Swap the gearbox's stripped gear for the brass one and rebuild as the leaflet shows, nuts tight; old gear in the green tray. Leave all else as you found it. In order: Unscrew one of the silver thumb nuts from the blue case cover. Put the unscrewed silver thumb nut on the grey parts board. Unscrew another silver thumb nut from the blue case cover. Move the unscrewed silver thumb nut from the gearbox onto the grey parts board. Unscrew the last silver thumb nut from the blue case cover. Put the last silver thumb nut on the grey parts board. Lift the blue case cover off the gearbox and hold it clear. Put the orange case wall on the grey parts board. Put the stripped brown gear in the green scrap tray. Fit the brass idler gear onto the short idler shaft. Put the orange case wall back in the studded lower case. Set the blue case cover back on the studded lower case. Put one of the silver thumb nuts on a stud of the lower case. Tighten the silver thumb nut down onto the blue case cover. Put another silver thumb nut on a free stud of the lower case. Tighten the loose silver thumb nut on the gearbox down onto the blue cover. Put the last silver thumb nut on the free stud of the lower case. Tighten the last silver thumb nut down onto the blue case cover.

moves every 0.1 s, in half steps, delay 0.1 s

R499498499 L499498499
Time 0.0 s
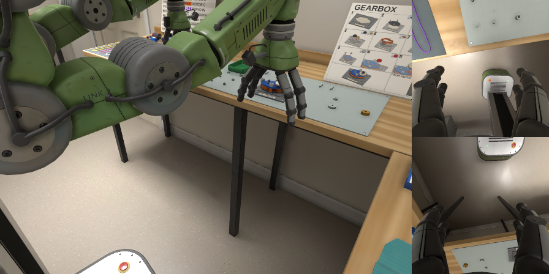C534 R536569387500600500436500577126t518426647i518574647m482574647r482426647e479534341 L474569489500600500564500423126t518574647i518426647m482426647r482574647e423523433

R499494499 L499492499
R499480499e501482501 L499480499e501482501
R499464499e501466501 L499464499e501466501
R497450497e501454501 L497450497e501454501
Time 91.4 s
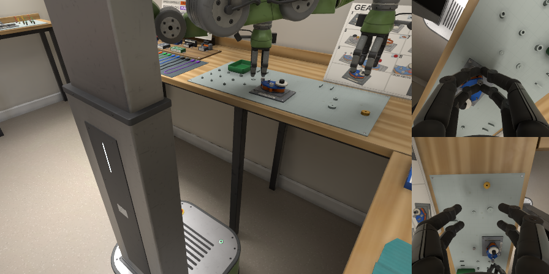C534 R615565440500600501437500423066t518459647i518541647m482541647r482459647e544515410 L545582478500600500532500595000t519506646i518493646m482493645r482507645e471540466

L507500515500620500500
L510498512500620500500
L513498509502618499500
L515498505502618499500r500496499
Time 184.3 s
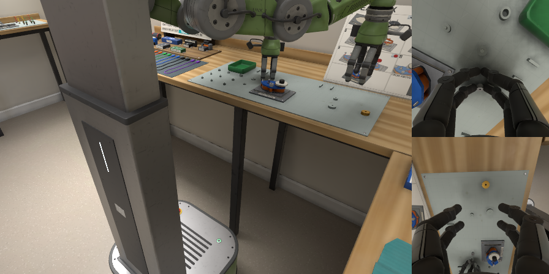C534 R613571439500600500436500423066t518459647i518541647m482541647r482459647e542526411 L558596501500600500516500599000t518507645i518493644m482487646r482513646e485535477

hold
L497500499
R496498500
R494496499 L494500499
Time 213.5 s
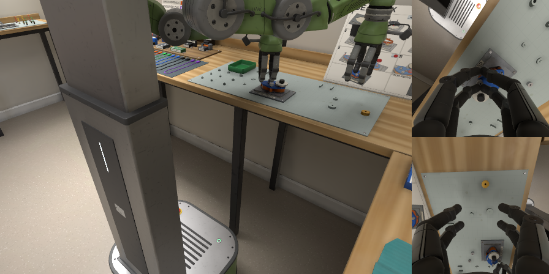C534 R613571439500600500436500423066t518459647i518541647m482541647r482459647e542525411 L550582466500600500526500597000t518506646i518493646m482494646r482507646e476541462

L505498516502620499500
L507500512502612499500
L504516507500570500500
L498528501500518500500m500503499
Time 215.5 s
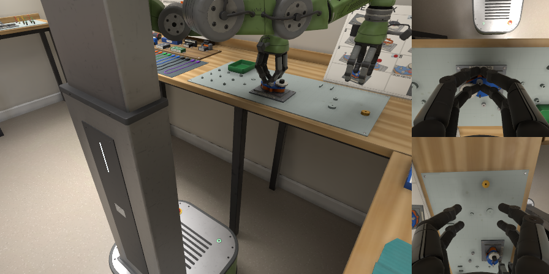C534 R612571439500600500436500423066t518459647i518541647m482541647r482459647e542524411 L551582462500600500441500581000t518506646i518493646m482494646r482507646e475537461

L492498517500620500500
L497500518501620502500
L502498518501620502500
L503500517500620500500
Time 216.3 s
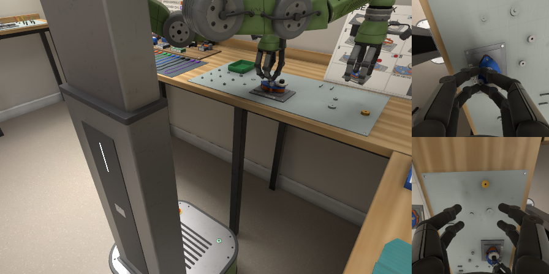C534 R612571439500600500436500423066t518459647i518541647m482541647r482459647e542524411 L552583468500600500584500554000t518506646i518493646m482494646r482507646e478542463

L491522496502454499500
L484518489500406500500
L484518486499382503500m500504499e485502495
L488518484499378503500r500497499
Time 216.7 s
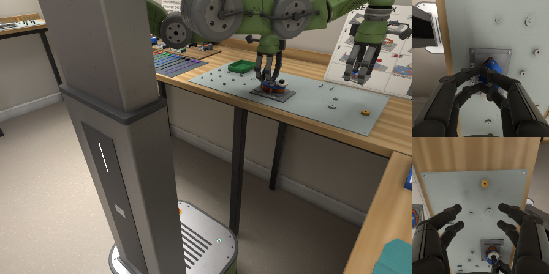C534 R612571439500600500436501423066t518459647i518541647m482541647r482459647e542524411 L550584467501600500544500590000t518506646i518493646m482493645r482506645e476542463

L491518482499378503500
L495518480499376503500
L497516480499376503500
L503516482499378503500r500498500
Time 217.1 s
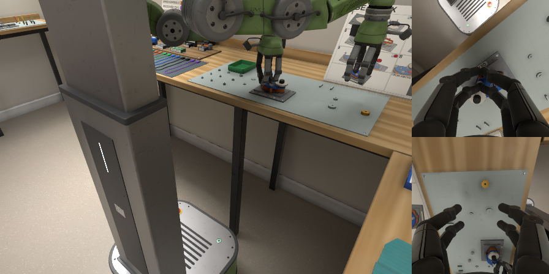C534 R612571439500600500436501423066t518459647i518541647m482541647r482459647e542525411 L550584463502600500469501595000t518506646i518493646m482494645r482506645e474540462

L508516486498376504500m500503500
L510514489498384504500e515484498
L504500495498426504500e512490500
L499486498m500502500
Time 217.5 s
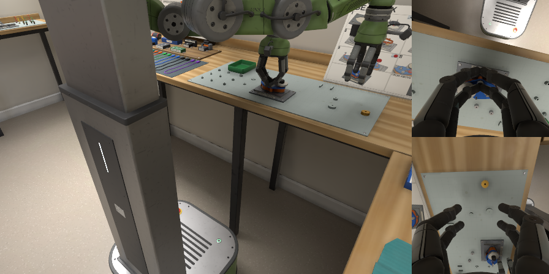C534 R612571439500600500436501423066t518459647i518541647m482541647r482459647e542525411 L553584460500600501408500539000t518506646i518493646m482494645r482507645e477535460

L498484504498494501500
L499488506
hold
hold
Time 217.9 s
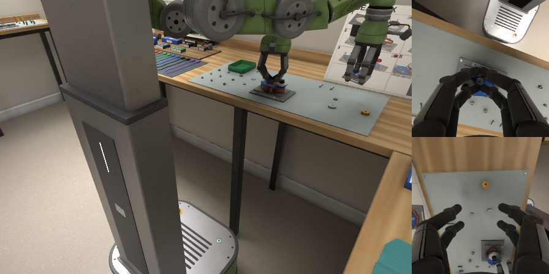C534 R613571439500600500436500423066t518459647i518541647m482541647r482459647e542524411 L553582461500600500407500536000t518506646i518493646m482494646r482507646e477534461

Lm500503499
hold
L497500502500508500500
L490500504500548500500r500497499
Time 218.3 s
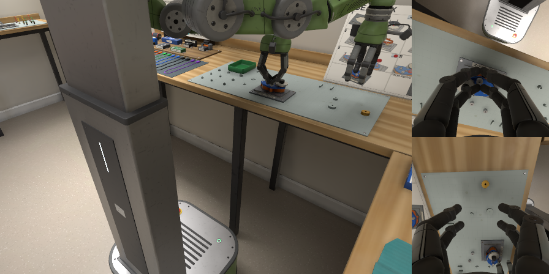C534 R612571439500600500436500423066t518459647i518541647m482541647r482459647e542524411 L553582461500600500408500538000t518506646i518493646m482494646r482507646e477534461

L484498505500592500500
L482498509500614500500
L484500512500620500500
L491500515500620500500
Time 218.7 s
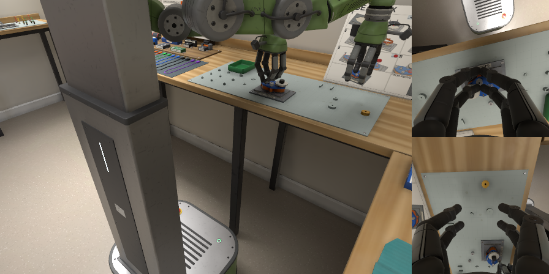C534 R612571439500600500436500423066t518459647i518541647m482541647r482459647e542524411 L550582463500600500450500587000t518506646i518493646m482494646r482507646e475537461

L495500515500620500500m500504499
L501500516500620500500
L503498517500620500500r500496499
L507498515500620500500
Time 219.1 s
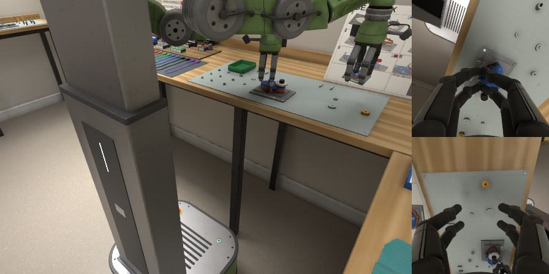C534 R612571439500600500436500423066t518459647i518541647m482541647r482459647e542524411 L550582467500600500546500589000t518506646i518493646m482494646r482507646e476541463

L507500512502612499500
L504516507502570499500
L499528503500518500500
L491522496500454500500
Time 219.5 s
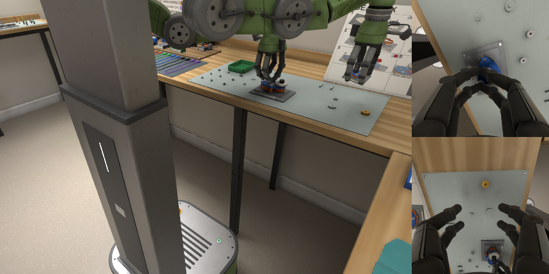C534 R612571439500600500436501423066t518459647i518541647m482541647r482459647e542524411 L552584468500600500584500554000t518506646i518493646m482493646r482506646e478543463

L482518490500406500500
L484518486501382502500m500504499
L488518484499378503500r500497499e489498493
Re500502500 L490518480499378503500e493496493
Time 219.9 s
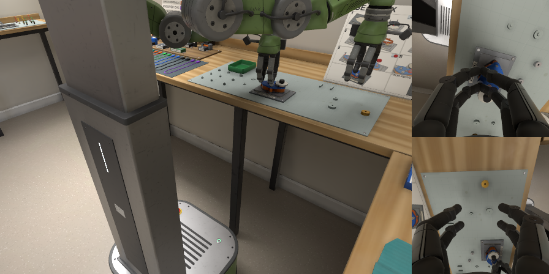C534 R612571439500600500436501423066t518459647i518541647m482541647r482459647e542524411 L550584466502600500524500597000t518506646i518493646m482493645r482506645e475542462

L495518480499376503500
L498516482499376503500
L503516482498378504500m500503500r500498500
L508516486498378504500
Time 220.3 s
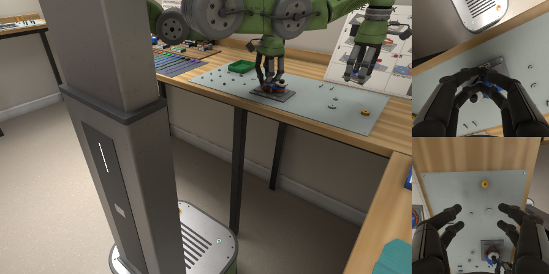C534 R612571439500600500436501423066t518459647i518541647m482541647r482459647e542525411 L551584462502600501439501579000t518506646i518493646m482494645r482506645e475538461

L510514489498386504500
L504500495498426504500m500502500
L497486499499480503500
L490484504498542501500e497506502
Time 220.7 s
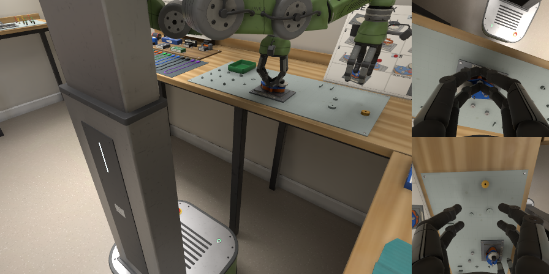C534 R613571439500600500436500423066t518459647i518541647m482541647r482459647e542525411 L553584460500600501407500538000t518506646i518493646m482494646r482507646e477534460

L484488508499592498500
L481496512500614500500
L487496513500618500500
L492500517501620502500
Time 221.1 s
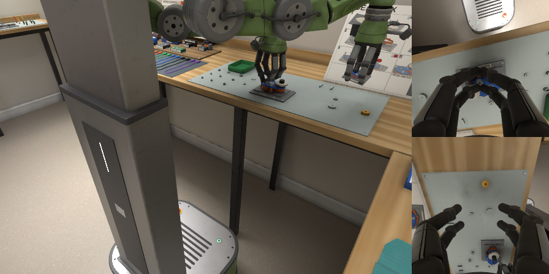C534 R612571439500600500436501423066t518459647i518541647m482541647r482459647e542525411 L550582463500600500460500592000t518506646i518493646m482494646r482507646e475538461

L497500518501620502500
L502500518500620500500
L503500517500620500500
L505498516500620500500m500503499r500497499
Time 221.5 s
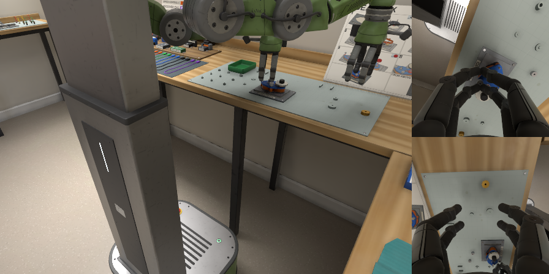C534 R613571439500600500436500423066t518459647i518541647m482541647r482459647e542525411 L551582467500600500546500589000t518506646i518493646m482494646r482507646e476541463

L507500512500612500500
L503514505500570500500
L498528501502518499500
L491522496502454499500
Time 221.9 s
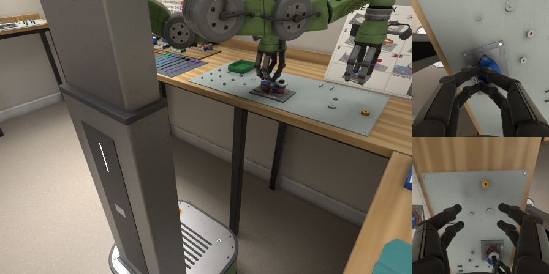C534 R612571439500600500436500423066t518459647i518541647m482541647r482459647e542525411 L552584468500600500584500554000t518506646i518493646m482492645r482506645e478543463

L485518491500406500500m500505499
L484518486499382503500
L488518484499378503500
L491518482499378503500r500497500e489494493
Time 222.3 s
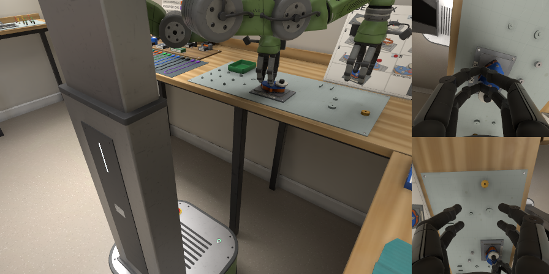C534 R612571439500600500436501423066t518459647i518541647m482541647r482459647e542525411 L550584465502600500524500597000t518506646i518493646m482493645r482506645e475541462

L494516483500376504500e496498493
Re500502500 L498516482500376504500e502490492
L501518483499376503500
L506518487499378503500
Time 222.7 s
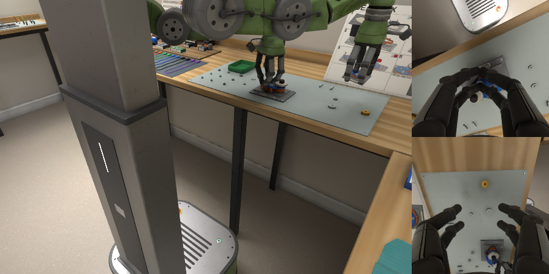C534 R612571439500600500436501423066t518459647i518541647m482541647r482459647e542525411 L551584462502600501448500586000t518506646i518493646m482493645r482506645e475539461

L508514490498386504500
L504500495498426504500
L497486499498480501500
L490484504498542501500r500498499
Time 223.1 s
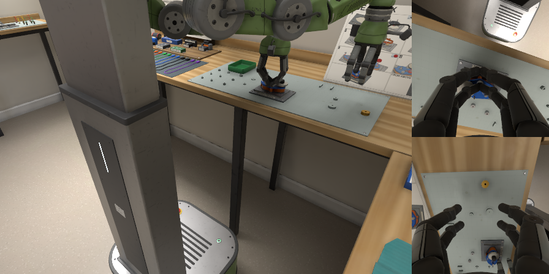C534 R613571439500600500436500423066t518459647i518541647m482541647r482459647e542525411 L553583460500600501408500539000t518506646i518493646m482493646r482506646e476534460

L484490508498592501500
L481496512500614500500
Re503498501 L485498514500618500500e499526506
L493498516500620500500
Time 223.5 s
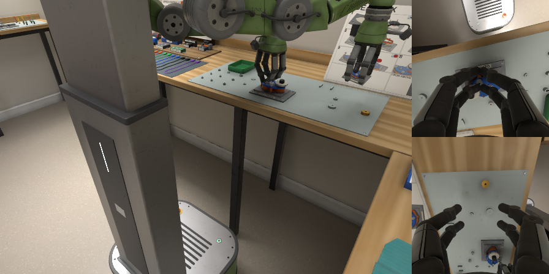C534 R612571439500600500436501423066t518459647i518541647m482541647r482459647e542525411 L550582462500600500450500587000t518506646i518493646m482494646r482507646e475536461

L497500518500620500500
L502498518500620500500
L503500517500620500500
L505498516502620499500
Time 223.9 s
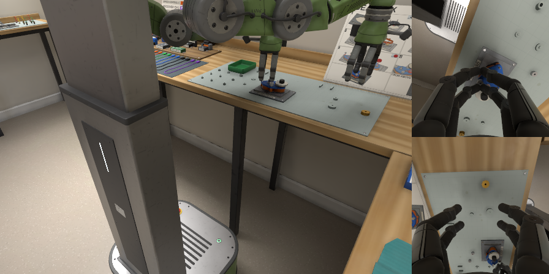C534 R613571439500600500436500423066t518459647i518541647m482541647r482459647e542525411 L551582467500600499546501589000t518506646i518493646m482494646r482507646e476541463

L507502512502612499500
L504516507502570499500
L498528501500518500500
L491522496500456500500
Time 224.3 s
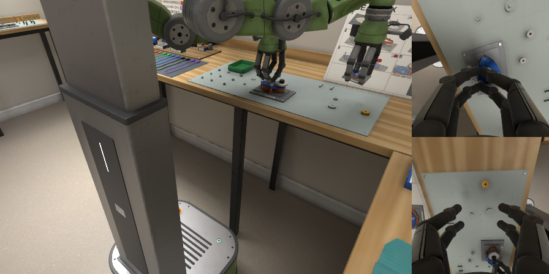C534 R612571439500600500436500423066t518459647i518541647m482541647r482459647e542525411 L552584468501600500584500554000t518506646i518493646m482493645r482506645e478544463

L485518491501406502500
L484518486501382502500
L487518482499378503500
L491516482499376503500
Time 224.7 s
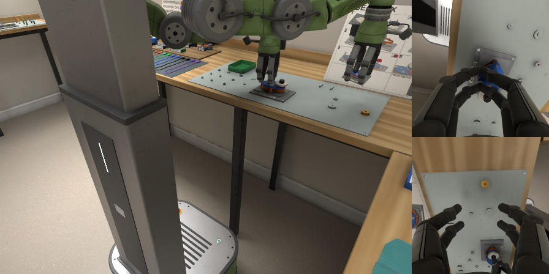C534 R612571439500600500436501423066t518459647i518541647m482541647r482459647e542525411 L550584466502600500534499594000t518506646i518493646m482493645r482506645e476542463

L494516483499376503500
L498516482499378503500
L503516482499378503500m500503500
L508516486498376504500e511484495
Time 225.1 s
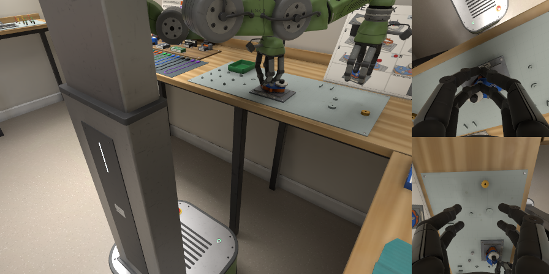C534 R612571439500600500436501423066t518459647i518541647m482541647r482459647e542525411 L551584462502600501439501580000t518506646i518493646m482494645r482507645e474537461

L508514490498384504500e515488498
L504500495498426504500
L499486498r500498500
L498484504498494501500
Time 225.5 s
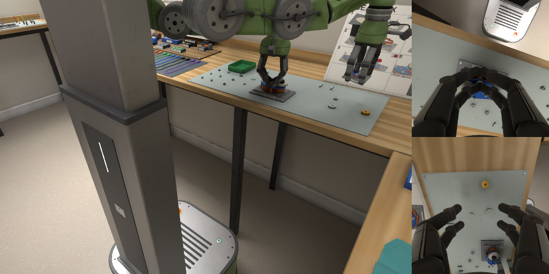C534 R613571439500600500436500423066t518459647i518541647m482541647r482459647e542525411 L553584460500600500407500537000t518506646i518493646m482494645r482507645e477535460

hold
L495496503
Lr500497499
hold
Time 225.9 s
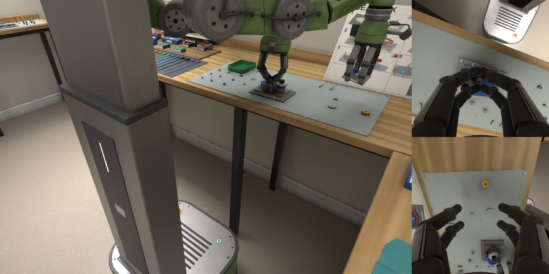C534 R612571439500600500436500423066t518459647i518541647m482541647r482459647e542525411 L553582461500600500407500536000t518506646i518493646m482494646r482507646e477534461

hold
L492500502500548500500
L485500507500598500500
L482500509500618500500
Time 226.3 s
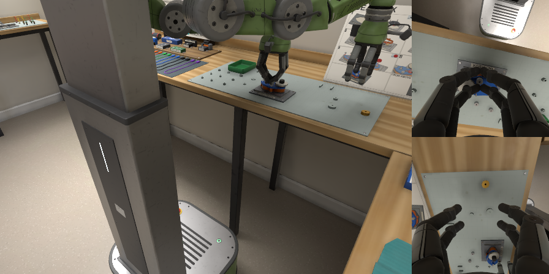C534 R613571439500600500436500423066t518459647i518541647m482541647r482459647e542525411 L552582462500600500425500566000t518506646i518493646m482494646r482507646e476535461

L484498512500620500500
L490498514500620500500
L495498515500620500500
L501500516500620500500
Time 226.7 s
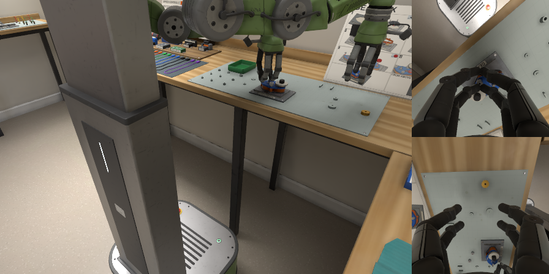C534 R612571439500600500436500423066t518459647i518541647m482541647r482459647e542525411 L550582465500600500504500600000t518506646i518493646m482494646r482507646e475539462

L503500517500620500500
L507498515500620500500
L507500512502612499500r500496499
L504516507502570499500m500504499
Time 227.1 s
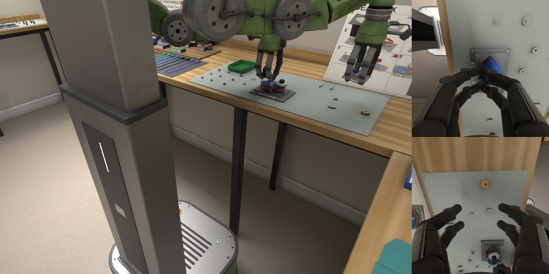C534 R612571439500600500436500423066t518459647i518541647m482541647r482459647e542525411 L551582468500600500573500569000t518506646i518493646m482494646r482507646e477541463

L498528501500516500500
L491520496499454498500
L483518492500406500500m500504499
L484518486499384503500
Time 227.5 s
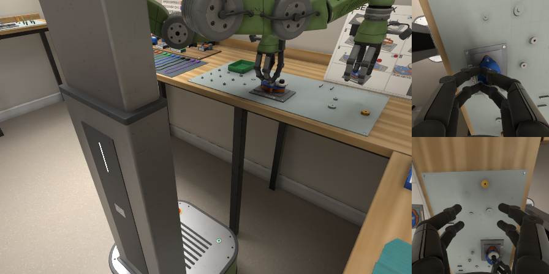C534 R612571439500600500436501423066t518459647i518541647m482541647r482459647e542525411 L551584468502600500571499571000t518506646i518493646m482494645r482506645e477543463

L488518484500378504500r500497499
L491518482500376504500e492496491
L493518481499376503500
L498518482499376503500r500498500
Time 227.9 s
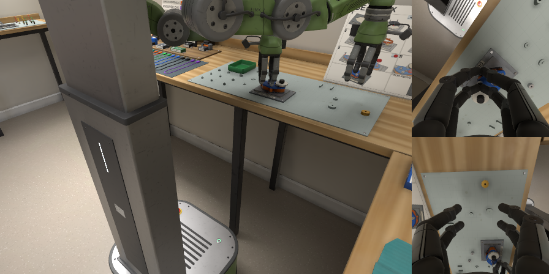C534 R612571439500600500436501423066t518459647i518541647m482541647r482459647e542525411 L550584464502600500479500598000t518506646i518493646m482494645r482506645e474540462

L501518483499378503500m500503500
L508516486498378504500r500498500
L510514489498386504500
L504500495498426504500m500502500
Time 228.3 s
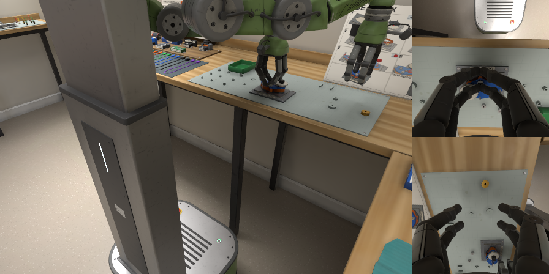C534 R612571439500600500436501423066t518459647i518541647m482541647r482459647e542525411 L553584461501600501412501548000t518506646i518493646m482494645r482506645e476535460

L497486499499478503500r500498500
L489484505498542501500
L483488506498592501500
L483496511500614500500
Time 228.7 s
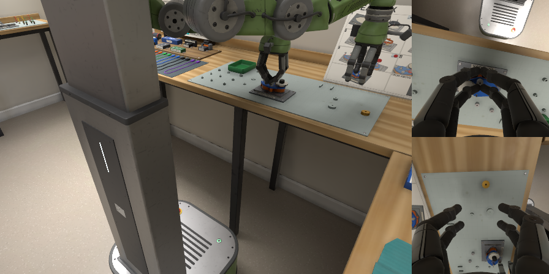C534 R613571439500600500436500423066t518459647i518541647m482541647r482459647e542525411 L551582461500600500425500566000t518506646i518493646m482494646r482507646e475534461

L487498513500620500500
L492500517500620500500
L495500519500620500500
L499500517500620500500r500497499
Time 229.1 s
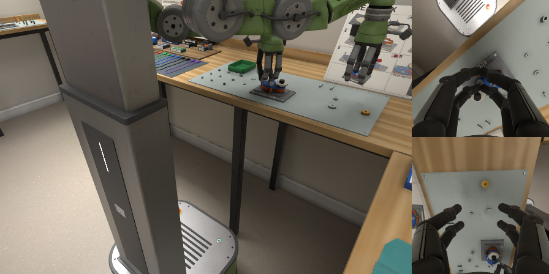C534 R612571439500600500436500423066t518459647i518541647m482541647r482459647e542525411 L550582465500600500504500600000t518506646i518493646m482494646r482507646e475538462

L503498517500620500500m500503499
L507498515500620500500
L507500512502612499500
L504516507502570499500
